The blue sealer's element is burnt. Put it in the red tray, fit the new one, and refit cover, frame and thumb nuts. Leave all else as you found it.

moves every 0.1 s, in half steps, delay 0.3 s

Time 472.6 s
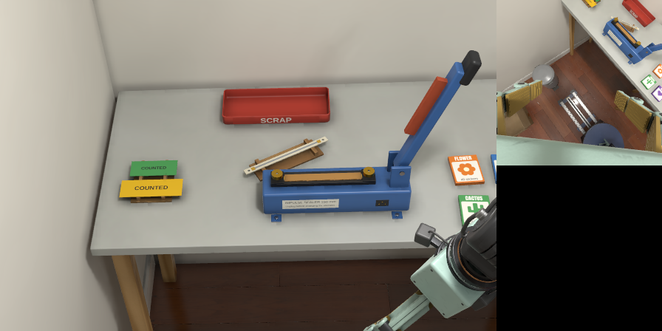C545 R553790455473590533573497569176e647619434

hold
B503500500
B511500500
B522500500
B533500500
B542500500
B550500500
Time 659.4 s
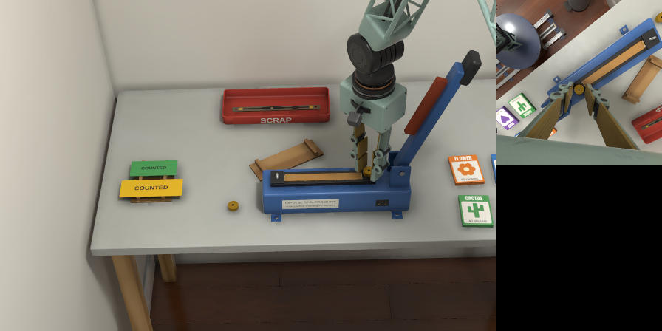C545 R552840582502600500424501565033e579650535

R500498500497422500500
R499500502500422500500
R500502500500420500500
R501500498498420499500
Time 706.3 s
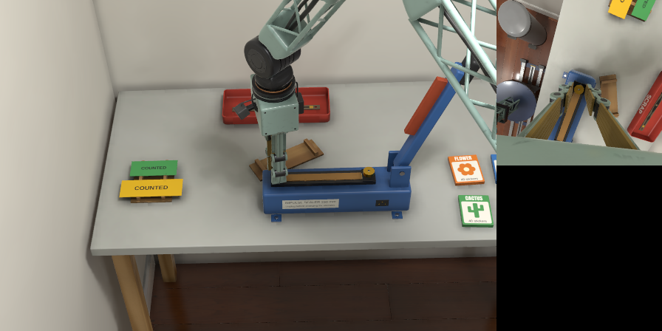C545 R500839582499600500474500597033e551662529

R500500500501422498500
R498500499500422500500
R500500500500420500500
R500500500500420500500
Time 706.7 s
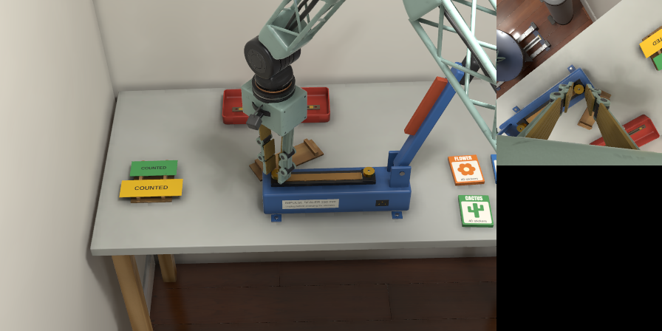C545 R500839582500600501423499564033e551662529

R500500500498422499500
R500500500500422500500
R500500500500420500500
R500500500500420500500
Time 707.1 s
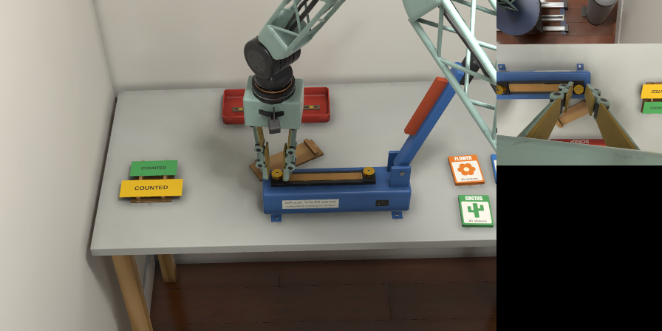C545 R500839582500600500400500508033e551662529

R500500500500422500500
R500500500500422500500
R500498500500420500500
R500500500500420500500
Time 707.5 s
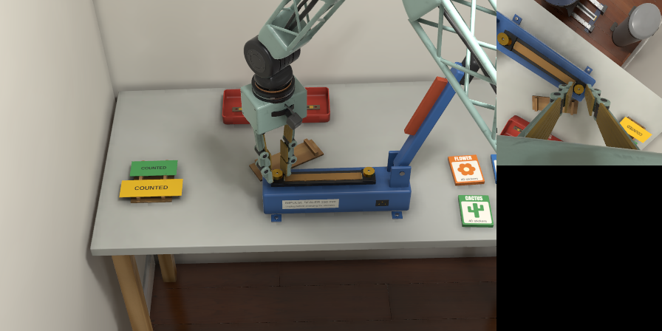C545 R500840582500600500414500450033e551662529

R500500500500422500500
R500500500500422500500
R500500500500420500500
R500500500500420500500
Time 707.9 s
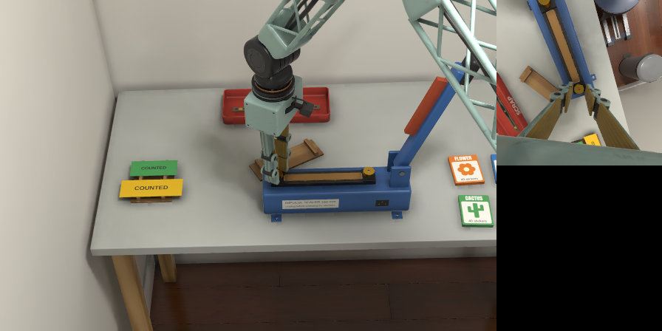C545 R500839582500600500458500409033e551662529

R500500500502422501500
R500500500502422501500
R500500500500420500500
R500500500501420498500
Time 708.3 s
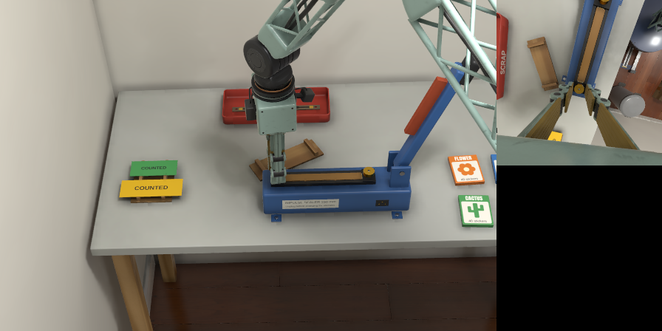C545 R500839582500600500518500402033e551662529

R500500500501422498500
R500500500500422500500
R500502500500420500500
R500500500500420500500
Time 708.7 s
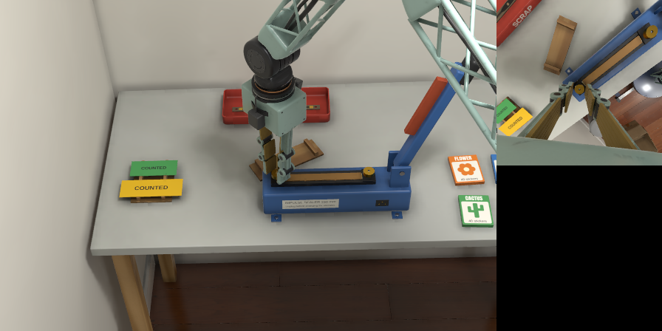C545 R500839582500600500572500430033e551662529

R500498500500422500500
R502500501500422500500
R500500500500420500500
R500500500500420500500
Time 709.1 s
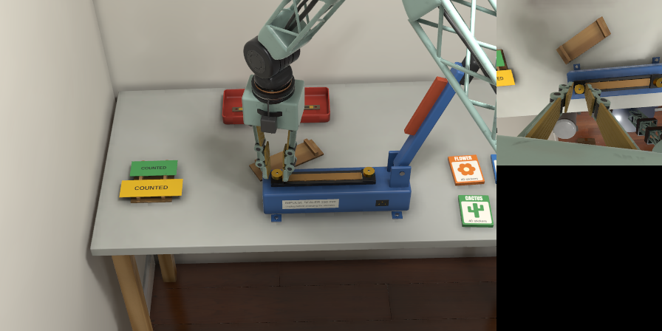C545 R500839582500600500597500477033e551662529

R500500500500436500500
R500500500500468500500
hold
hold
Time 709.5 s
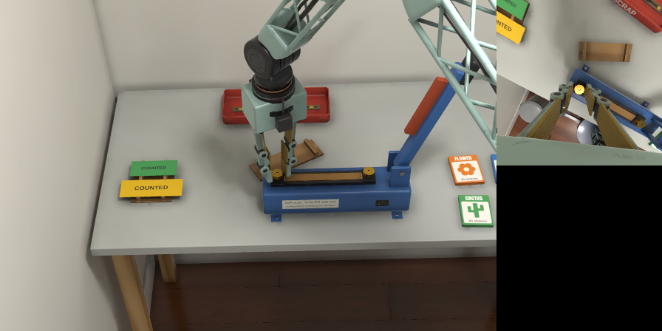C545 R500839582500600500590500543033e551662529

R500500500500502500489
hold
hold
hold
hold
